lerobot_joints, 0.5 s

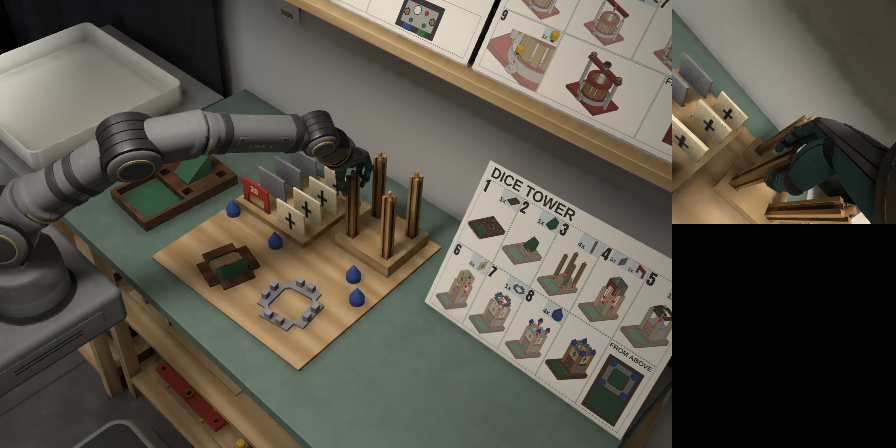R joints 43 51 28 63 -2 38 -33, 625 -221 163, 0 0 -100, 100 6 0, 27, tips 13 20 104, 20 60 105, 5 59 105. Torso joints 579. Base. Camera -192 -1021 1119, 51 53 -68, 72 -70 0
{"j1.pos": 43.2, "j2.pos": 50.9, "j3.pos": 28.1, "j4.pos": 62.9, "j5.pos": -2.3, "j6.pos": 37.6, "j7.pos": -32.8, "grip.pos": 33, "thumb_x.pos": 13.0, "thumb_y.pos": 20.3, "thumb_z.pos": 104.0, "index_x.pos": 19.6, "index_y.pos": 59.6, "index_z.pos": 105.2, "middle_x.pos": 5.0, "middle_y.pos": 59.4, "middle_z.pos": 104.8, "t1.pos": 578.6, "forward.pos": 0.0, "left.pos": 0.0, "turn_left.pos": 0.0}

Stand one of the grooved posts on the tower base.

{"j1.pos": 43.2, "j2.pos": 51.1, "j3.pos": 28.0, "j4.pos": 63.0, "j5.pos": -2.3, "j6.pos": 37.4, "j7.pos": -32.9, "grip.pos": 17, "thumb_x.pos": 12.9, "thumb_y.pos": 27.8, "thumb_z.pos": 104.0, "index_x.pos": 18.6, "index_y.pos": 52.6, "index_z.pos": 103.2, "middle_x.pos": 3.0, "middle_y.pos": 51.4, "middle_z.pos": 101.8, "t1.pos": 578.6, "forward.pos": 0.0, "left.pos": 0.1, "turn_left.pos": 0.0}
